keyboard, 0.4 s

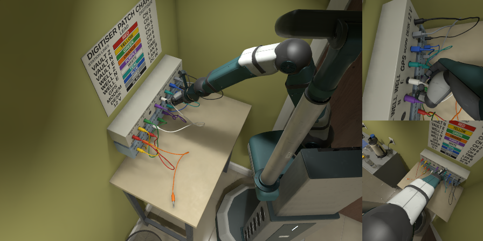R -102 924 739, -90 42 -9, 30 77 57, 0, tips 17 35 106, 19 53 107, 6 44 74. Base. Camera 2004, -3 82 57, 100 4 0

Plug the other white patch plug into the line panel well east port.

> a4 w1 thumb 1 10 -6 index 2 -9 -7 middle 0 0 -3
